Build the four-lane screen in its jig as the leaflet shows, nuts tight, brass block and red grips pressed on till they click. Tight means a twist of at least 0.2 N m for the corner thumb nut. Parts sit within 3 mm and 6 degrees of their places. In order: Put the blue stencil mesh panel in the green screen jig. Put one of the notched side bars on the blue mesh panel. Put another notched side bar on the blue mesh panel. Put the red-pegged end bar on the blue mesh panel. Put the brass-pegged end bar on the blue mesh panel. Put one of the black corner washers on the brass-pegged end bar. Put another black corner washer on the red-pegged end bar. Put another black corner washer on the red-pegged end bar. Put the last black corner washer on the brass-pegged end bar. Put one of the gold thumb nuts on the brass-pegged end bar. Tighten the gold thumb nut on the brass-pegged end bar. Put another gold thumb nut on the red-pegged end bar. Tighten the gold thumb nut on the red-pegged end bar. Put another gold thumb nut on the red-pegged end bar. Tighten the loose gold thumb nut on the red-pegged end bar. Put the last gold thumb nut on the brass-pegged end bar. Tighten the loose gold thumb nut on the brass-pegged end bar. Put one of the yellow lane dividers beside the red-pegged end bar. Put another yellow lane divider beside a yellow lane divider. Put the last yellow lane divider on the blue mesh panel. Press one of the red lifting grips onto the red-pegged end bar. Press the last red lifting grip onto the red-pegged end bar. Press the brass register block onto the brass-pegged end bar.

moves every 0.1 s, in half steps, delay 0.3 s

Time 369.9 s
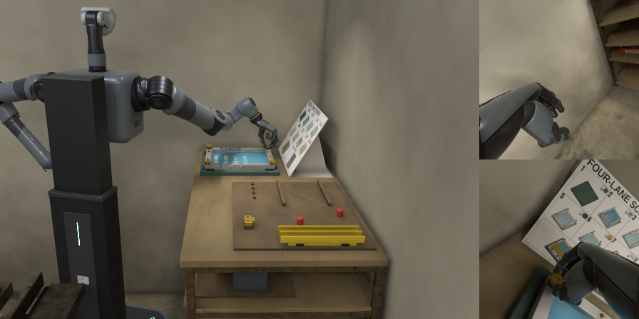C519 R537669805500600500600500498016t513530623i525563625m506562624r486543556e472620723 L322707760500600501476501403030t517476624i526430625m506430625r487459566e252597733

R498498504
hold
hold
Rt508516495i499489497m500496498
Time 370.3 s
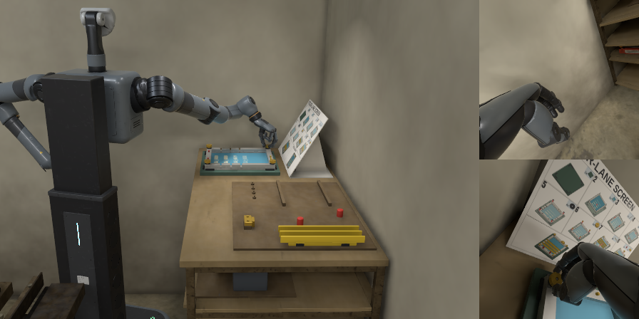C519 R536669804500600500595500468014t513531623i525564625m506559623r486543556e466612735 L322708760500600501476501403030t517476624i526430625m506430625r487459566e252597733

R499498506t501502500i500499500m500499500 L498500501
Rt500499500i500501500m500501500
R500498503t501499500i500502500m500501500
Rt501498500i500502500m500502500
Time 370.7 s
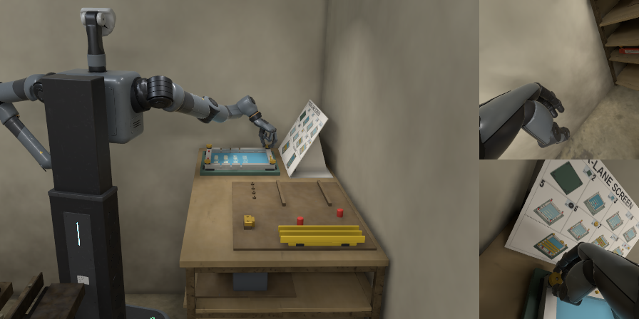C519 R536669804500600500595500467015t513530623i525565625m506560623r486543556e465611736 L322707760500600501476501403030t517476624i526430625m506430625r487459566e252597733

Rt501498500i500502500m500502500
R500498503t503494500i501505499m500507500r500499503
Rt504494500i500504499m500509500r500497506
Rt503496500i500502499m500509500r500498507
